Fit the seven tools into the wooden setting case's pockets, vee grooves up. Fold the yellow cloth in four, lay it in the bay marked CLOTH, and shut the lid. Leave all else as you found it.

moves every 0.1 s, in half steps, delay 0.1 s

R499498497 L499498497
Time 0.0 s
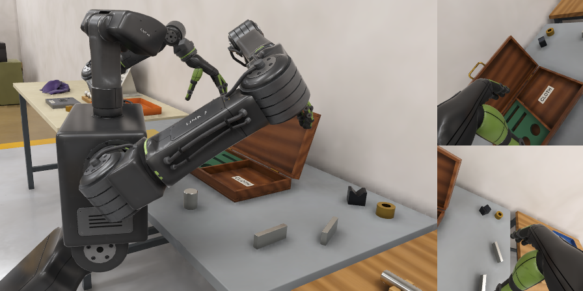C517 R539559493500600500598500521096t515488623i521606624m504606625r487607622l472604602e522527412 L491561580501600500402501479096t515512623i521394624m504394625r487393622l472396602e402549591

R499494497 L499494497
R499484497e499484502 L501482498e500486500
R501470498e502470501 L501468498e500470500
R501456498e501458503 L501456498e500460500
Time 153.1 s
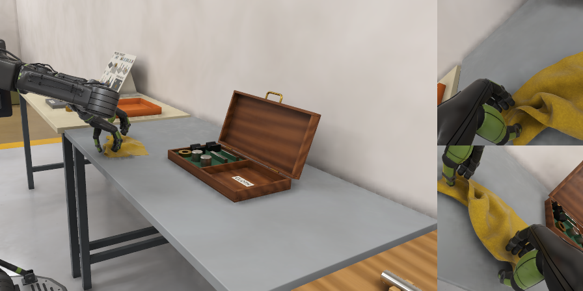C517 R396625630500600499588500548036t515521624i521572625m504573625r487573622l472575610e413563554 L395624685500600500417500445034t515478624i521429625m504429625r487428622l472426609e304569704

R499512497
R499506497 L499498497
hold
R499502497500500500500
hold
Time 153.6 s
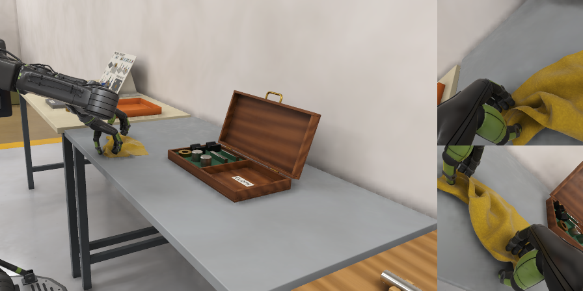C517 R396627631500600500588500548035t515521624i521572625m504572625r487573622l472575610e413565554 L395625685500600500417500444034t515478624i521429625m504429625r487428622l472426609e304569704

Ri500501500
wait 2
L499494497
R499504497t500505500i500496500m500496500r500494500l500496500 L499492497t500494500i500505500m500505500r500505500l500505500
hold
Rm500496500 Li500505500m500505500r500505500l500505500
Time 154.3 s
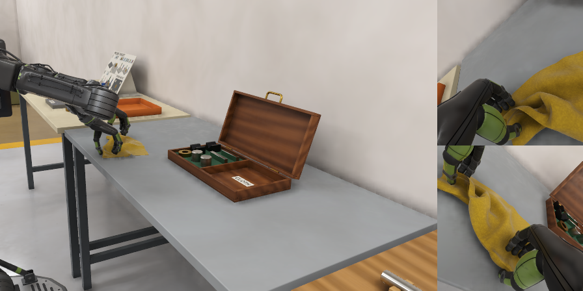C517 R396627631501600500588499548032t515524624i521570625m504570625r487570622l472573610e413565554 L395624684500600500417500445029t515475625i521431625m504431625r487431622l472428609e304569704

Rt500504500i500496500m500496500r500494500l501495500 Lt500495500i500505500m500505500r500505500l500505500
Rt500504500i500496500m500496500r500494500l501495500 Lt500496500i500505500m500505500r500505500l500505500
Rt500504500r500494500l500494500 Lt500496500i500505500m500505500r500505500l501506500
Rt500504500i500496500m500496500r500494500l500494499 Lt500495500i500505500m500505500r500506500l501506500
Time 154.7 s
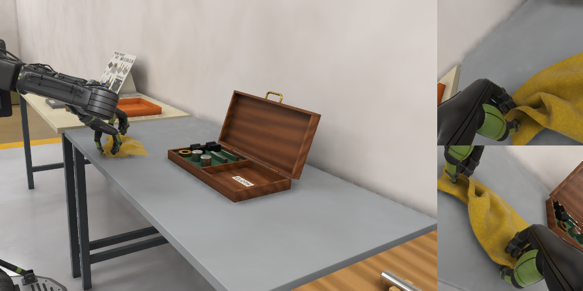C517 R396627631501600500588499548022t515528624i521566625m504565625r487563622l473567610e413565554 L395624684500600500417500444017t515469624i521437625m504437626r487437622l472435609e304569704

Rt500504500i500496500r500494500l500494499 Li500505500m500505500r500505500l500506500
Rt500504500m500496500r500494500l500494500 Lt500495500i500505500m500506500r500506500l500505500
Rt500504500i500496500m500496500r500494500 L500498500t500495500i500506500m500506500r500506500l500505500
Rt500505500m500496501r500494500l500495500 Lt500495500i500506500m500506500r500506500l500506500
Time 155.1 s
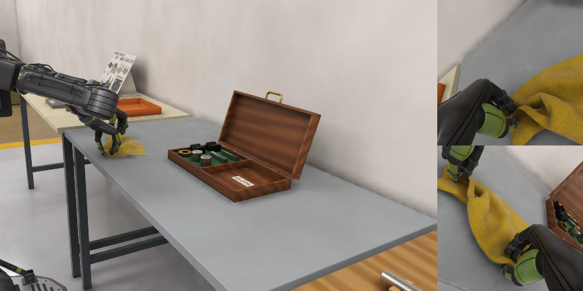C517 R396627631501600500588499548015t515532624i521562625m504561625r487556622l472560609e413565554 L395624684500600500417500444006t515464625i521443626m504444626r487444622l472442609e304569704

Rt500505500i500496501m500496501r500494500l500494500 Lt500495500i500506500m500506500r500506500l500506500
Rt500505500i500496501m500496501r500494499l500494500 Lt500494500i500507499m500506500r500506500l500506500
Rt500506500i500495500m500495500l500495500 Lt500492499i500507498m500506499l500505500
Rt500506500i500493500m500494500l501495500 Lt501488496i499508497
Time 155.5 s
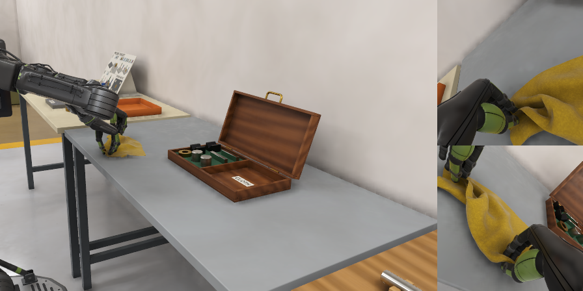C517 R396627631501600500588499548007t516536625i521558626m504557626r487548622l472553609e413565554 L395624685500600500417500444000t515463626i521447626m504449627r487451622l472449610e304569704

Rt499508499i500493499m500494499 Lt503471488i498517493m501509495
Rt499503499i500492499m500499499 Lt506457476i497524488m502513492
Rt499507498m500497499 Lt507453472i497527486m502514491r500501500
Rt500523492i499488495m500493497
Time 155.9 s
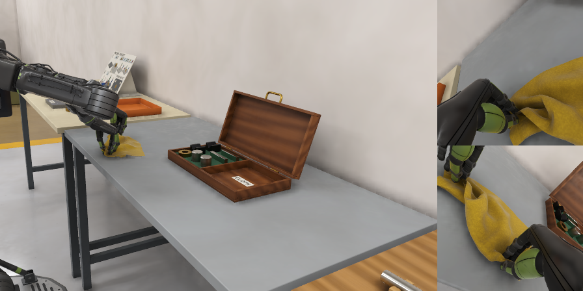C517 R396627631501600500588499548004t516536626i521554627m504556626r487547621l473549609e413565554 L395624685500600500417500444000t515461625i522448626m502451626r487452622l472451609e304569704

Rt503537482i498481491m501489495 Lt506456473
Rt505546473i498475487m501487493 Lt506457474m503512493
Ri497475487
R497504496t504543474
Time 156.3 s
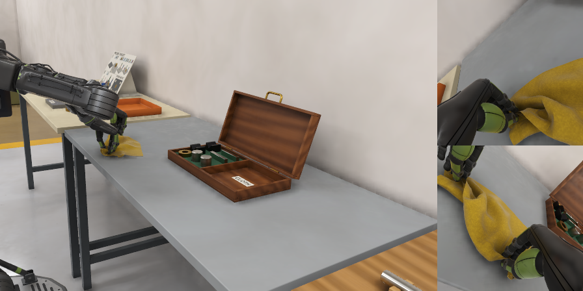C517 R396627631501600500588499548000t518540625i522554626m504552625r487547621l473549609e413565554 L395624685500600500417500445000t515459625i522447627m504451626r487453622l472451609e304569704

R498500495 L498492499
R500492496 L499484497
R499472497 L499468497
R499452497 L498452499
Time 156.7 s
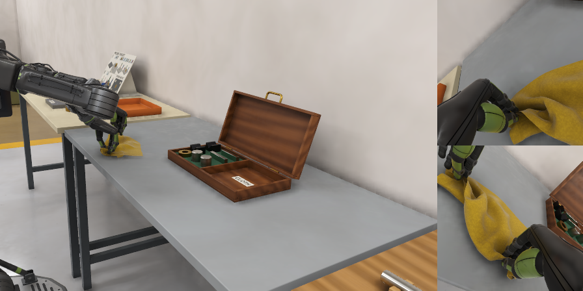C517 R396626631500600500588500548000t517541625i522554627m504551624r487547621l473549609e413564554 L395622684500600499417500445000t516459625i522447627m505450626r487453622l472451609e304568704

R499436497e508466502 L498436499
R499430497e510458503 L498430499
R498440499 L499442497
R498458499 L499460497
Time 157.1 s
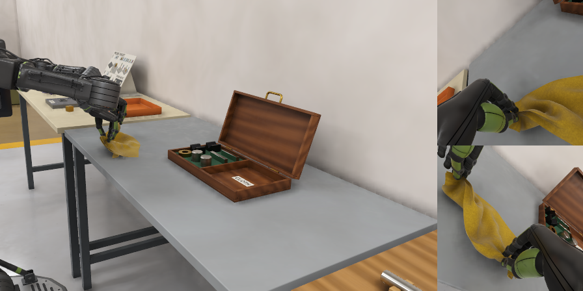C517 R396612630500600500588500548000t517542625i522555627m504551624r487547621l473549609e415558554 L395609685501600500417500444000t516459625i522447627m505450626r487453622l472451609e305563706

R500478500 L499476497
hold
hold
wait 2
R505482503 L501488503
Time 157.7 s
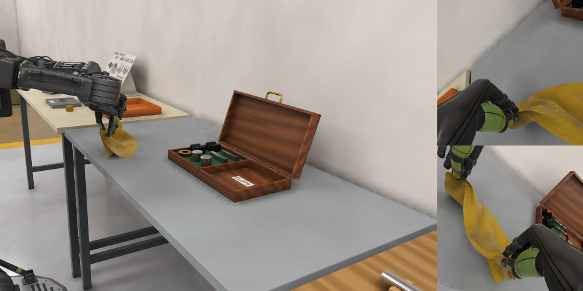C517 R396609631500600500588500548000t517542625i522555627m504551624r487547621l473549609e415555554 L395605685500600500417500444000t516459625i522447627m505450626r487453622l472451609e305561707

R516464508 L504476506
R526450515 L506466510
R531442518500498500500 L508462511500502500500e507474504
R532438520 L509458513e507474504
